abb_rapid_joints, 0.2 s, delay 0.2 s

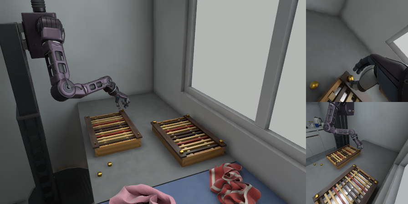R joints -8 35 -21 112 8 -58 35, 391 -205 92, 0 0 -100, 100 0 0, 25, tips 12 20 104, 20 58 106, 5 58 105, -8 34 56, -18 32 50. Torso joints 849. Base. Camera -52 -1330 614, 47 80 -38, 86 -51 -1
MoveAbsJ [-8.1,34.9,-21.1,111.6,8.3,-57.7,34.9], vmax, fine, tool0;
g_MoveTo 25.2;
Set_thumb [12.2,20.3,104.2];
Set_index [19.9,58.1,105.7];
Set_middle [5.5,58.0,105.1];
Set_ring [-8.0,33.9,55.5];
Set_little [-18.2,32.2,49.7];
Set_torso [848.9];
Set_base [0.0,0.0,0.0];

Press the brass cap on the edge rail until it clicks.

g_MoveTo 9.2;
Set_thumb [12.3,27.4,104.3];
Set_index [20.0,47.0,104.8];
Set_middle [5.5,49.2,105.2];
Set_ring [-8.0,33.9,55.6];
Set_little [-18.1,32.2,49.8];
